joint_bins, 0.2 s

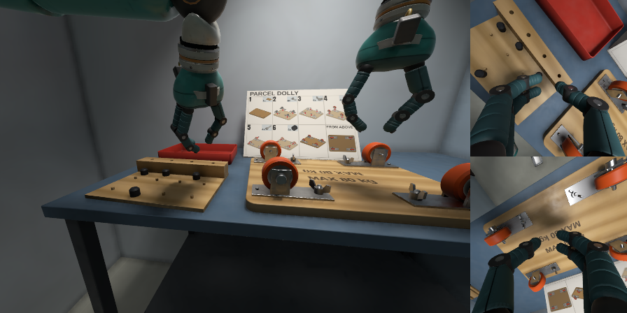R joints 115 71 -75 102 103 -92 -8, 506 -200 147, 1 0 -100, 41 91 1, 24, tips 0 -21 146, 12 20 147, -12 20 146. L joints 113 57 -78 119 -112 94 44, 522 130 106, 46 19 -87, 69 -70 21, 21, tips 0 19 145, 12 -18 146, -12 -19 146. Torso joints 403. Base. Camera 191 12 159, 96 12 -25, 13 -99 0

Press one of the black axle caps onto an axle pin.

128 128 128 128 128 128 128 49 128 128 128 128 128 128 128 128 128 129 123 109 142 93 133 108 43 128 131 129 128 125 130 128 127 129 128 128 128 128
